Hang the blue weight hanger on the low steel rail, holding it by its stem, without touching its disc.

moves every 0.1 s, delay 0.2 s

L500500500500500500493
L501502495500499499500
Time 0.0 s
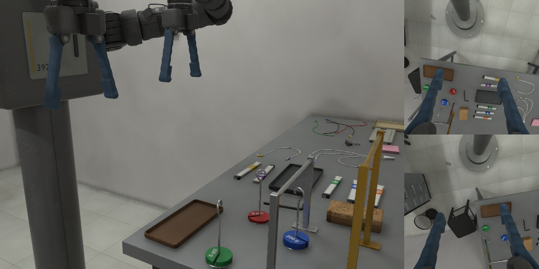C515 R442527423500600500553500585124e383473365 L484523491500600500553500585124e511474569

L503505488500497497478
L506511475501493493500
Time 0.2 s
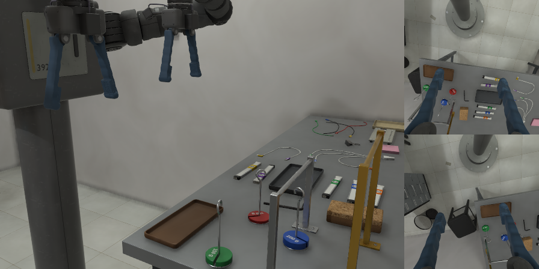C515 R442527423500600500553500585124e383473365 L484524491500600500552500585123e511474568

L511516463501489489481
L515520453501486486500
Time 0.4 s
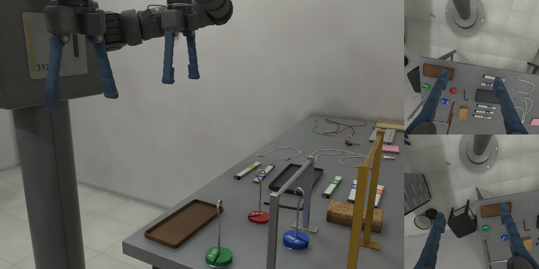C515 R442527423500600500553500585124e383473365 L485525488503600500550498587102e512474565

L519523449500485484481
L523524449499485482500
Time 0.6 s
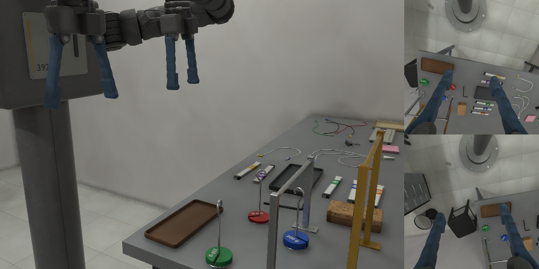C515 R442527423500600500553500585124e383473365 L488528480510599502543494590084e512473556

L527525450499486481480
L531525451498487480500e491504447
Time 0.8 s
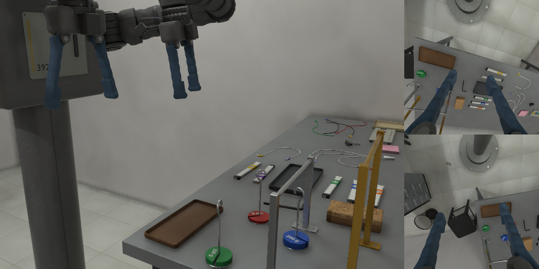C515 R442527423500600500553500585124e383473365 L491532471519598504534490594067e512472545

L535525452496489480480
L538525454495490480500
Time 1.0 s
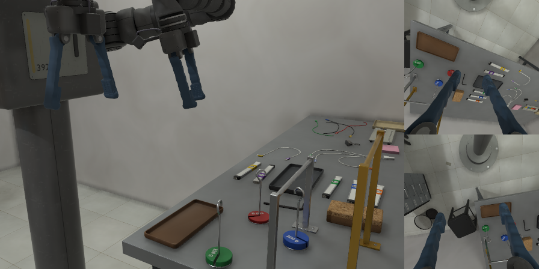C515 R442527423500600500553500585124e383473365 L496537463530595506525486596049e510472536

L540525455494492480493e488503460
L540525454493494480500e485499461
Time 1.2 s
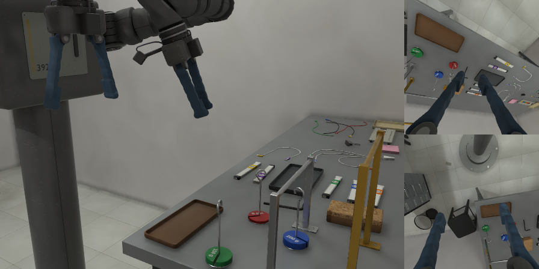C515 R442527423500600500553500585124e383473365 L503541455540591506517486598031e508474528

L540524453492497481500e482495461
L536524451492499482500e478494458
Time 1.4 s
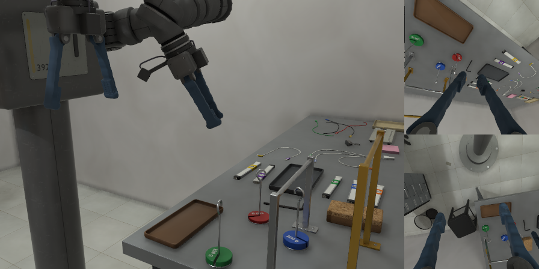C515 R442527423500600500553500585124e383473365 L511546446552585505510488599026e506474521

L532523448492501482500e476501456
L527525447492503482500e475508455
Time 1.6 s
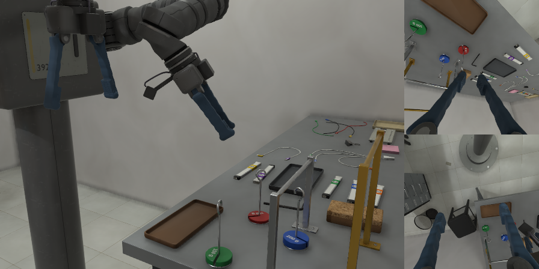C515 R442527423500600500553500585124e383473365 L516550440559581503508490599026e503473514

L525529448492506483500e477518459
L522536456492509483500
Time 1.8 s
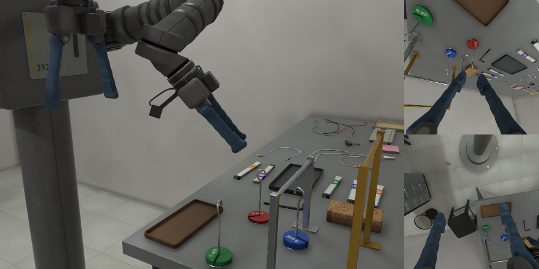C515 R442527423500600500553500585124e383473365 L521554431567575500508493599026e498474505

L519544467492513484500
L516548479492516485500e497531490
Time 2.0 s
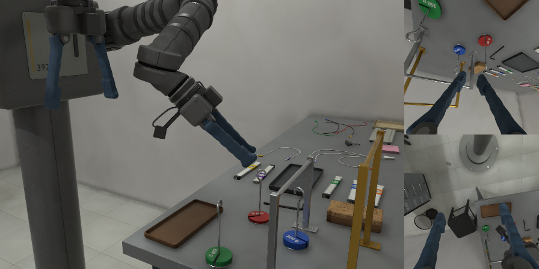C515 R442527423500600500553500585124e383473365 L525559422573568494511496599026e494478499

L514549488494517488500e501527497
L511541494496515492500e501519499
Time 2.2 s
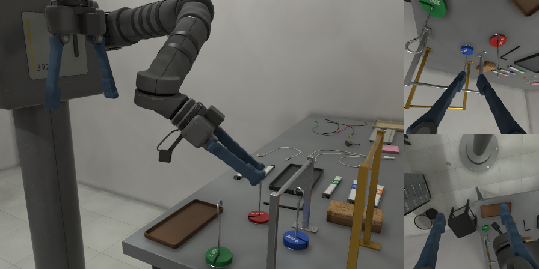C515 R442527423500600500553500585124e383473365 L529569418579558483521499598026e494484496

L508531497498512495500e501512500
L505518499e500505500
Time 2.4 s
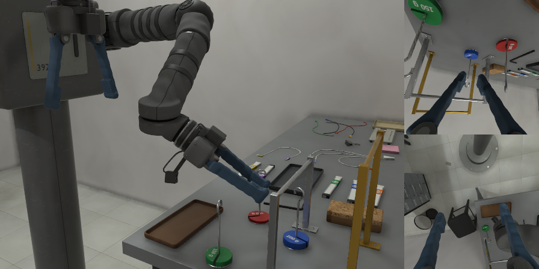C515 R442527423500600500553500585124e383473365 L530575417580555477528500596026e493488496

L502509500500504499500
hold
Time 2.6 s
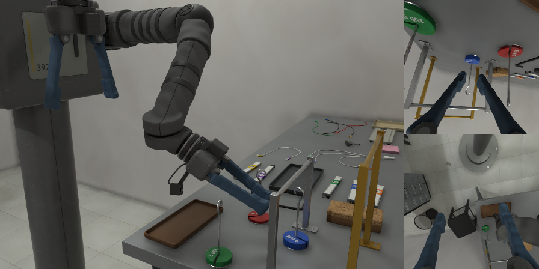C515 R442527423500600500553500585124e383473365 L531579416580553472533500594026e493489496

hold
hold
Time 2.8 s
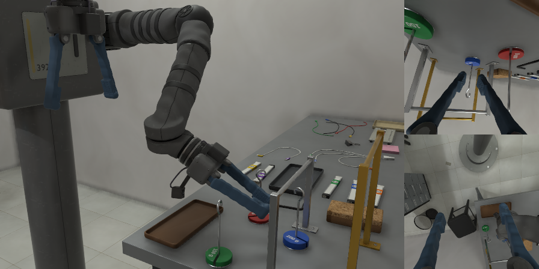C515 R442527423500600500553500585124e383473365 L531579416580553471534500594026e493489496

L501500500
L505502498
L511505496
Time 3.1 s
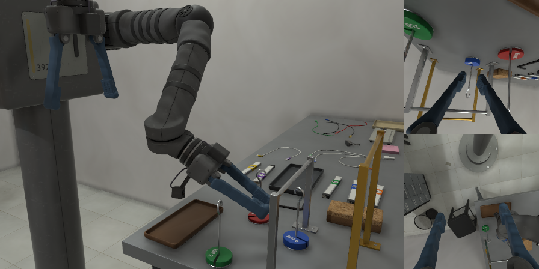C515 R442527423500600500553500585124e383473365 L531579416580553471534500594026e493489496

L520509492
L528511490
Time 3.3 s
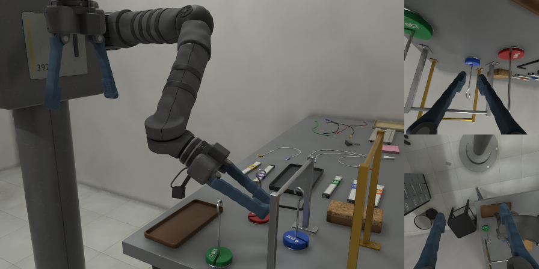C515 R442527423500600500553500585124e383473365 L532580416580553471534500594026e493490496

L530512489
L529511490
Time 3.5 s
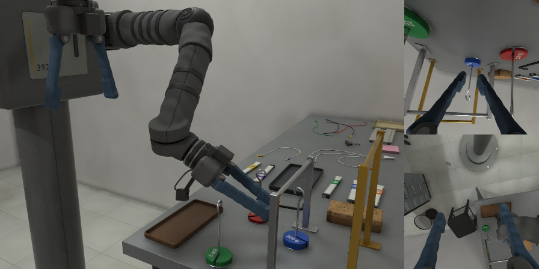C515 R442527423500600500553500585124e383473365 L536581415580553471534500594026e493493496

L521509492
L514505494
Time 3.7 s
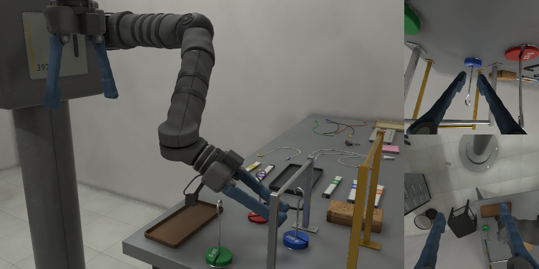C515 R442527423500600500553500585124e383473365 L541583413580553471534500594026e493496496

L507503497
hold
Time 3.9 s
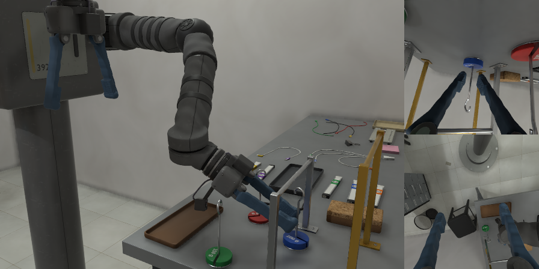C515 R442527423500600500553500585124e383473365 L545585412580553471534500594026e493499496

hold
L500500500500500500474
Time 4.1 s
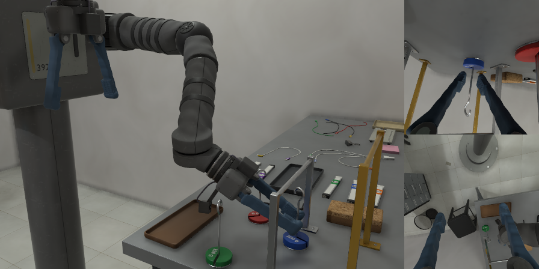C515 R442527423500600500553500585124e383473365 L546585411580553471534500594026e493499496

hold
hold
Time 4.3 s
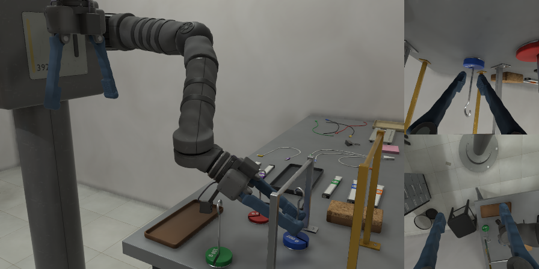C515 R442527423500600500553500585124e383473365 L546585411580553471534500594026e493499496

hold
hold
hold
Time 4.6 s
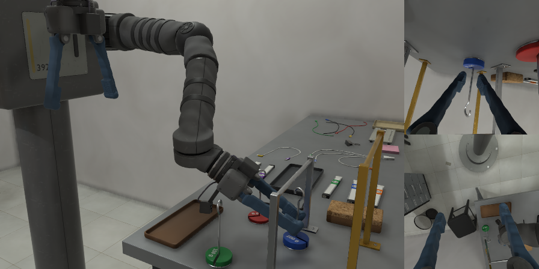C515 R442527423500600500553500585124e383473365 L546585411580553471534500594010e493499496

hold
hold
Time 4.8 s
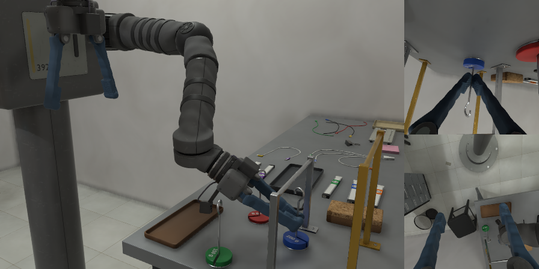C515 R442527423500600500553500585124e383473365 L546585411580553471534500594002e493499496

L501497499499499500500
L502494498499497500500
L506488492499493500500
L510483487500491500500
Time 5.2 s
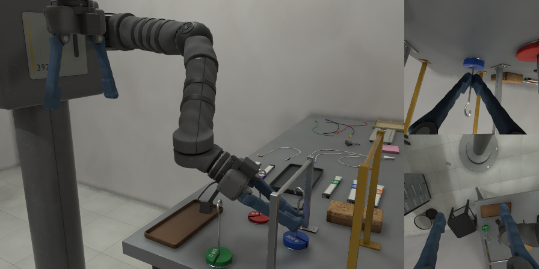C515 R442527423500600500553500585124e383473365 L546585411580553472533500594002e493499495

L509481485500489500500
L506479487500489500500
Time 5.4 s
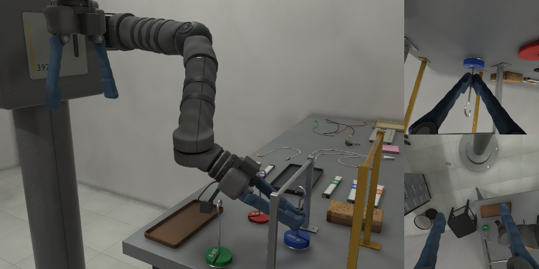C515 R442527423500600500553500585124e383473365 L548582409581553476528500596002e491499493

L500477491500490500500
L497476496500491500500
